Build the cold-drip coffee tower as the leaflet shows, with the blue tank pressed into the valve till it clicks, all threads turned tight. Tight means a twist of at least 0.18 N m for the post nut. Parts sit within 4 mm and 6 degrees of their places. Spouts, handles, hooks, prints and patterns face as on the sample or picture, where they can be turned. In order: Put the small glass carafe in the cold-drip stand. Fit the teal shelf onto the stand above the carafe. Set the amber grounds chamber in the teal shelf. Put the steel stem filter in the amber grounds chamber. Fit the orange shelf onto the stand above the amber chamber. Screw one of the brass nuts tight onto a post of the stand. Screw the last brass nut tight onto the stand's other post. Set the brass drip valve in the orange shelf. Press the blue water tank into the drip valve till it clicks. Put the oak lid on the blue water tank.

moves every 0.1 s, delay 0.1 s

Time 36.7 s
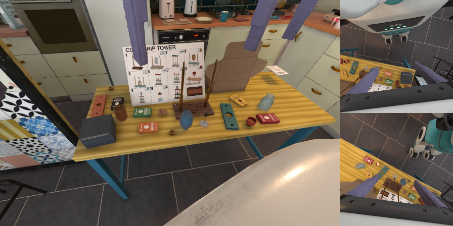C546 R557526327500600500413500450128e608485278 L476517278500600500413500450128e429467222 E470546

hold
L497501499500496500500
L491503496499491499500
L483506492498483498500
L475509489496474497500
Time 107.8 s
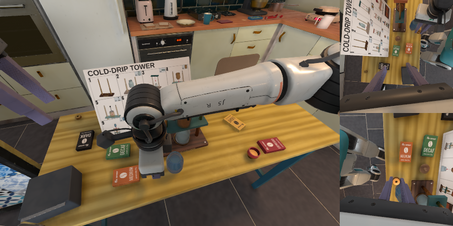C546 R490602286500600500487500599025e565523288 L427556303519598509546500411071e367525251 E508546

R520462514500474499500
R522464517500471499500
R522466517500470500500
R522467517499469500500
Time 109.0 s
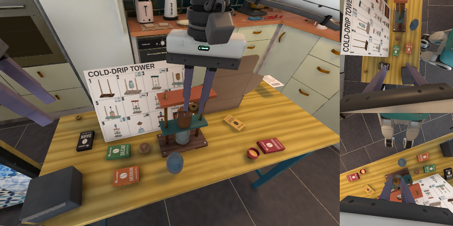C546 R517559310500600499401500516025e584509280 L427557303519598509546500411071e367526251 E508546

R518486534501469500500e495488497
R517490536501470499500e489493501
R515492537501472499500e486499504
R511496529501478500500
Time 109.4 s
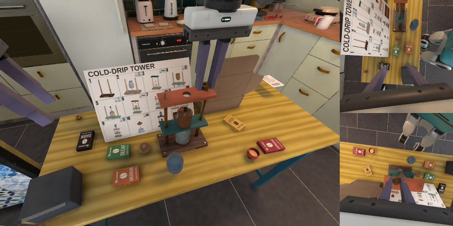C546 R525553325500600499405500470025e581504279 L427557303519598509546500411071e367526251 E508546

R508499520501486500500
R503500510501493500500
hold
hold
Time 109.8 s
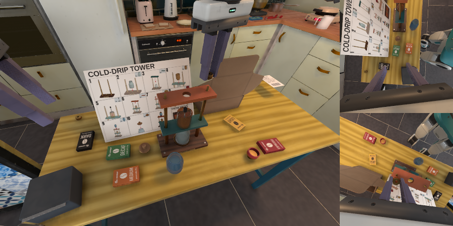C546 R529552334500600500414500449025e577505281 L427557303519598509546500411071e366526251 E508546

hold
hold
R501501499
R502503497
R502504496
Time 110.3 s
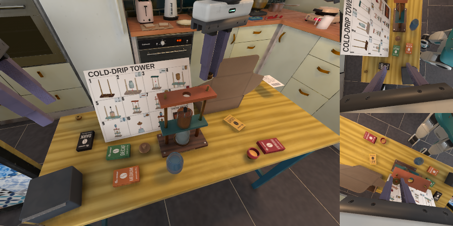C546 R529552334500600500414500449025e578505281 L427557303519598509546500411071e367526251 E508546

R502504497
R501504497
R501504497
R501505497
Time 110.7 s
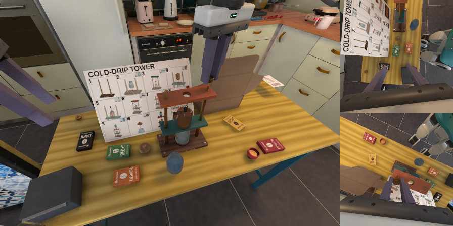C546 R529554333500600500414500449025e580506281 L427557303519598509546500411071e366526251 E508546

R502505498
R501505499
R500505500
R500506500
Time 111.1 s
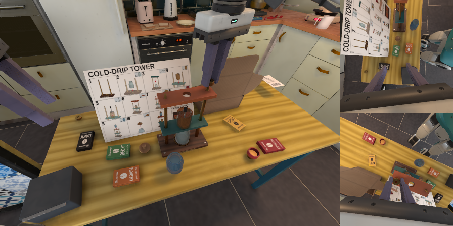C546 R530556332500600500414500449025e582507280 L427557303519598509546500411071e366526251 E508546

R500506500
R500505500
R500505500
R500506500
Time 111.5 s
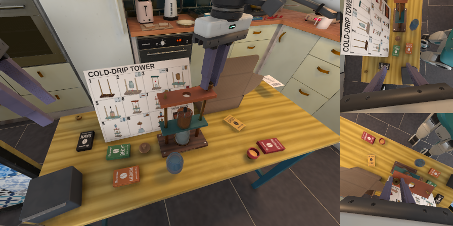C546 R530559332500600500414500449025e582509281 L427557303519598509546500411071e366526251 E508546

R500506500
R500504500
hold
hold
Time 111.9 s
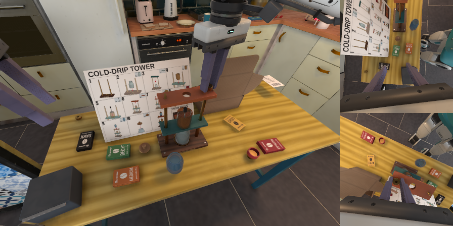C546 R530561332500600500414500449025e583510281 L427557303519598509546500411071e367526251 E508546

R500501500499523500500
R500501500500546501500
R500501500500554501500
R500501500500555500500e500493497
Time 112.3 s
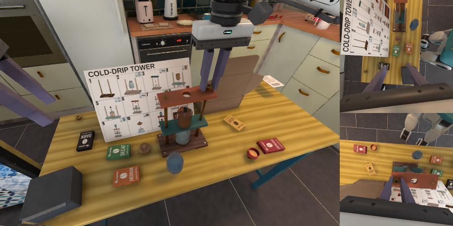C546 R530561332500600500400500490025e583509281 L427557303519598509546500411071e367526251 E508546

R500501500500555500500
R501501500500555501500
R501501500500555501500
R501501500500555500500e500492496
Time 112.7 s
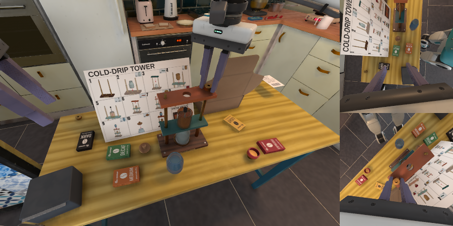C546 R530561332500600501426499567025e583506280 L427557303519598509546500411071e367526251 E508546

R501501500500555500500
R501501500500555500500
R501501500500555500500
R501501499500555500500
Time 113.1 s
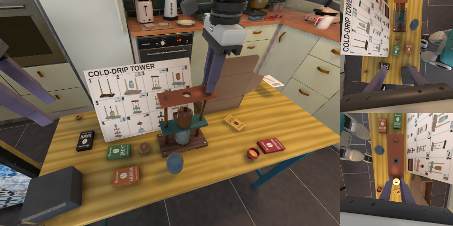C546 R530561332500600501500499600025e582503279 L427557303519598509546500411071e367526251 E508546

R501501499500555500500e499491495
R501501499500555500500
R501501499500555500500 L500500500
R501501499500555500500
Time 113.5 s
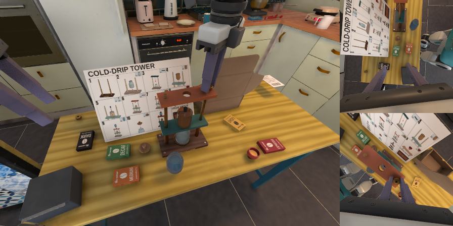C546 R530561332500600501574500567025e581499277 L427557303519598509546500411071e367526251 E508546

R501501499500555500500
R501501499500555500500e496489495
R501501498500555500500
R501501498500555500500
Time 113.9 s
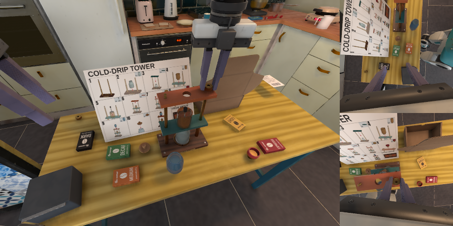C546 R530561332500600501600500491025e580496276 L427557304519598509546500411071e367526251 E508546

R501501498500555500500
R500501498499554500500
R500500498499554500500
R500500498499555500500
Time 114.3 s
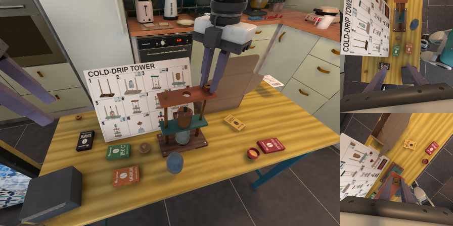C546 R530561332500600500560500420025e578492274 L427557304519598509546500411071e367526251 E508546

R500500499499555500500e491488494
R500500499500551500500
R500500499500532500500
hold
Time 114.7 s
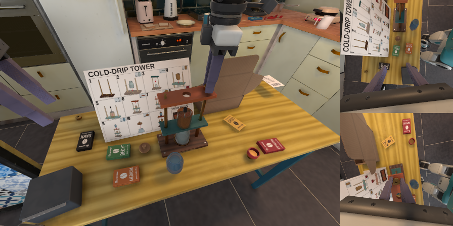C546 R530561332500600500488500401025e574488272 L427558304519598509546500411071e367526251 E508546

hold
R500500499500500500500
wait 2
R500500499500499500518
hold
R500500499500499500500
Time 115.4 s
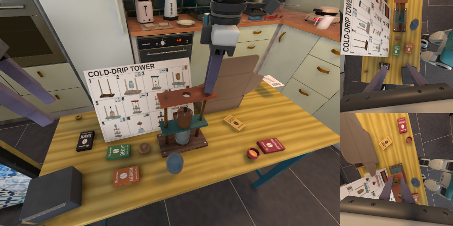C546 R530561332500600500484500401025e574487271 L427558303519598509546500411071e367526251 E508546

R500500499500495500500
R500500499499476500500
R500500500500458500500
R500500501500450500500
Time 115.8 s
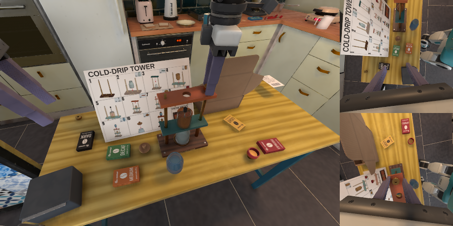C546 R530561332501600500500500400043e575488272 L427557304519598509546500411071e367526251 E508546

R500500500500448500500
R500500500500448500500
R500500500500448500500
R500501501500448500500
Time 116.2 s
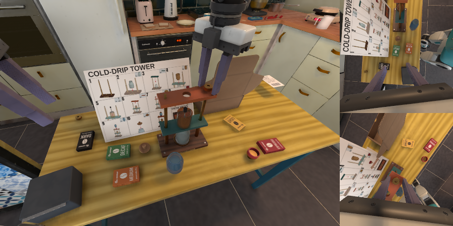C546 R530561332501600500570499429043e578493274 L427557304519598509546500411071e367526251 E508546

R500500500500448500500e503507503
R500500500500448500500
R500500500500448500500
R500500500500448500500
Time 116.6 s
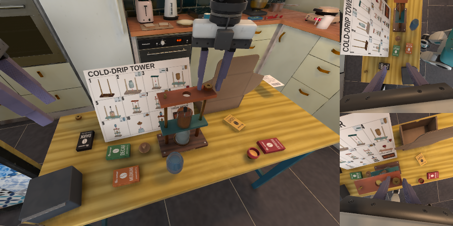C546 R530561332501600501600499500043e580496276 L427557304519598509546500411071e367526251 E508546

R500500500500448500500
R500500500500448500500
R500501500500448500500e502505503
R500501500500448500500
